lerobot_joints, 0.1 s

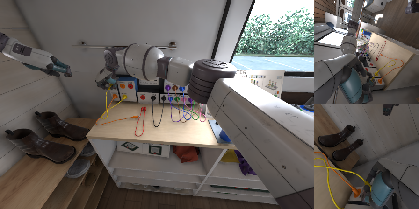R joints 129 -2 -88 59 91 -51 -35, 897 313 133, 40 -3 -92, 4 100 -1, 1, tips 26 43 133, 27 73 135, 9 56 78. L joints 137 79 -83 98 124 -64 -90, 745 437 281, 64 -5 -76, 8 100 0, 13, tips 24 -35 133, 26 -82 135, 9 -54 93. Torso joints 289. Base. Head 0 35. Camera 263 0 455, 81 0 -58, 0 -100 0
{"right_j1.pos": 128.8, "right_j2.pos": -1.6, "right_j3.pos": -88.2, "right_j4.pos": 58.8, "right_j5.pos": 90.5, "right_j6.pos": -50.8, "right_j7.pos": -34.7, "right_grip.pos": 1, "right_thumb_x.pos": 26.2, "right_thumb_y.pos": 43.1, "right_thumb_z.pos": 133.3, "right_index_x.pos": 26.9, "right_index_y.pos": 72.5, "right_index_z.pos": 134.7, "right_middle_x.pos": 8.9, "right_middle_y.pos": 56.3, "right_middle_z.pos": 78.2, "left_j1.pos": 137.1, "left_j2.pos": 78.6, "left_j3.pos": -82.6, "left_j4.pos": 98.1, "left_j5.pos": 124.0, "left_j6.pos": -64.0, "left_j7.pos": -90.4, "left_grip.pos": 11, "left_thumb_x.pos": 24.1, "left_thumb_y.pos": -34.5, "left_thumb_z.pos": 133.0, "left_index_x.pos": 25.7, "left_index_y.pos": -82.3, "left_index_z.pos": 135.3, "left_middle_x.pos": 8.8, "left_middle_y.pos": -54.0, "left_middle_z.pos": 92.6, "t1.pos": 288.9, "forward.pos": 0.0, "left.pos": 0.0, "turn_left.pos": 0.0, "pan.pos": -0.1, "tilt.pos": 35.5}

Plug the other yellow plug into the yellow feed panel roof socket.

{"right_j1.pos": 128.4, "right_j2.pos": -2.4, "right_j3.pos": -87.3, "right_j4.pos": 56.3, "right_j5.pos": 91.9, "right_j6.pos": -51.7, "right_j7.pos": -37.5, "right_grip.pos": 0, "right_thumb_x.pos": 26.7, "right_thumb_y.pos": 51.2, "right_thumb_z.pos": 129.7, "right_index_x.pos": 28.4, "right_index_y.pos": 64.5, "right_index_z.pos": 130.2, "right_middle_x.pos": 9.0, "right_middle_y.pos": 56.3, "right_middle_z.pos": 78.4, "left_j1.pos": 137.1, "left_j2.pos": 78.6, "left_j3.pos": -82.6, "left_j4.pos": 98.1, "left_j5.pos": 124.0, "left_j6.pos": -64.0, "left_j7.pos": -90.4, "left_grip.pos": 11, "left_thumb_x.pos": 24.7, "left_thumb_y.pos": -34.7, "left_thumb_z.pos": 133.1, "left_index_x.pos": 25.6, "left_index_y.pos": -81.8, "left_index_z.pos": 135.2, "left_middle_x.pos": 8.8, "left_middle_y.pos": -54.0, "left_middle_z.pos": 92.3, "t1.pos": 288.9, "forward.pos": 0.0, "left.pos": 0.1, "turn_left.pos": 0.0, "pan.pos": -0.1, "tilt.pos": 35.5}
